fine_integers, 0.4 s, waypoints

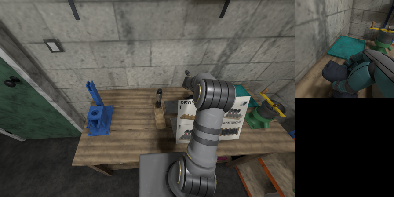R 587 -203 194, 61 -2 -79, -7 -100 -3, 33, tips 14 20 106, 18 65 107, 2 65 107. Base. Head -3 50. Camera 17 155 761, 64 -3 -77, -5 -100 0
58659,-20311,19355,-29658,1158,-10052,3278,1377,1991,10560,1752,6544,10701,212,6514,10661,0,0,0,-509,8717

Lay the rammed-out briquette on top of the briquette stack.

57427,-26951,14301,-30803,799,-6135,1816,1391,3026,10344,1748,6071,10630,249,5936,10530,3,55,1,-497,8712
